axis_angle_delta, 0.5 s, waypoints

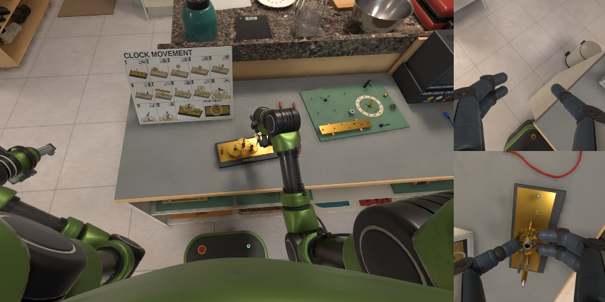R 506 -158 103, 8 0 -100, -94 -35 -8, 23, tips 0 -21 129, 12 20 131, -12 19 130. L 388 536 235, 39 38 -84, 70 -71 0, 67, tips 0 43 145, 12 -41 147, -12 -41 147. Base. Camera 95 -3 823, 44 -3 -90, -7 -100 0

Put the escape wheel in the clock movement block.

right position: 0.0 0.0 -0.8; rotation: -0.40 -0.92 0.01 0.4; gripper: 0.8; thumb: 0.0 0.4 -0.2; index: 0.0 -0.3 -0.1; middle: 0.0 -0.2 -0.2
left gripper: 6.6; thumb: 0.0 0.0 0.0; index: 0.0 0.0 0.0; middle: 0.0 0.0 0.0
base: 0.0 0.0 0.0
